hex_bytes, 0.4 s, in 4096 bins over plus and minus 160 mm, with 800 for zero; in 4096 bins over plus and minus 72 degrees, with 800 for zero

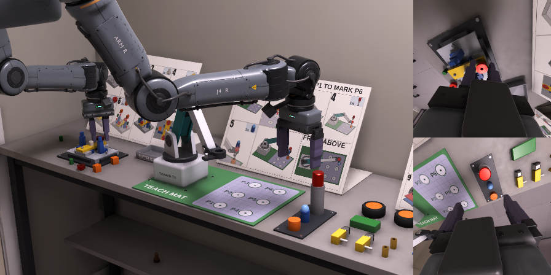R 207 568 1478, 0 100 0, 63 0 -77, 94. L -356 677 1979, 0 100 0, 95 0 31, 30. Base. Camera 732, -1 33 94, 100 3 0

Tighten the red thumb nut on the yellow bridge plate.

8008008008008008000008047FD801800800800D86800800800
